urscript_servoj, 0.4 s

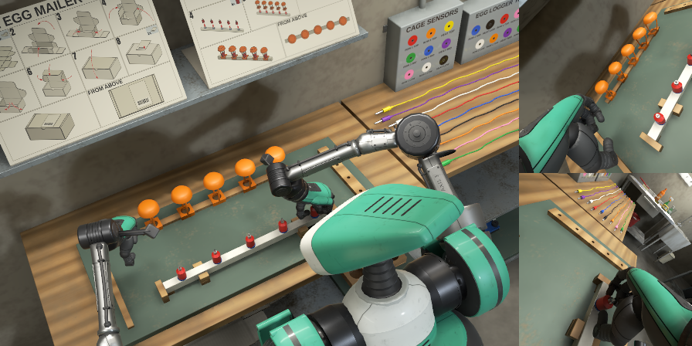R joints 144 12 -120 96 112 -103 159, 499 -76 65, -1 2 -100, 0 -100 -2, 15, tips 17 26 106, 18 68 107, 7 43 71, -10 40 61, -22 40 56. L joints 150 83 -107 99 104 -77 -8, 534 389 180, 0 1 -100, -90 44 1, 17, tips 17 -25 106, 17 -70 108, 6 -44 74, -10 -40 66, -21 -39 59. Torso joints 110. Base. Camera -423 447 1306, 65 -27 -71, -46 -88 -9
servoj([2.5049, 0.2076, -2.0875, 1.6722, 1.9537, -1.7961, 2.7781]) # right
rq_move(216) # right
set_thumb([0.017, 0.026, 0.106]) # right
set_index([0.018, 0.068, 0.107]) # right
set_middle([0.007, 0.043, 0.071]) # right
set_ring([-0.010, 0.040, 0.061]) # right
set_little([-0.022, 0.040, 0.056]) # right
servoj([2.6134, 1.4523, -1.8647, 1.7330, 1.8171, -1.3399, -0.1461]) # left
rq_move(210) # left
set_thumb([0.017, -0.025, 0.106]) # left
set_index([0.017, -0.070, 0.108]) # left
set_middle([0.006, -0.044, 0.074]) # left
set_ring([-0.010, -0.040, 0.066]) # left
set_little([-0.021, -0.039, 0.059]) # left
set_torso([0.110])
set_base([0.000, 0.000, 0.0000])

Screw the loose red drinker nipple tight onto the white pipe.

servoj([2.5969, 0.4480, -2.0693, 2.0669, 1.5260, -1.4904, 2.1564]) # right
rq_move(215) # right
set_middle([0.006, 0.044, 0.073]) # right
set_ring([-0.010, 0.040, 0.065]) # right
set_little([-0.022, 0.040, 0.058]) # right
set_ring([-0.010, -0.041, 0.065]) # left
set_base([0.000, 0.000, -0.0001])
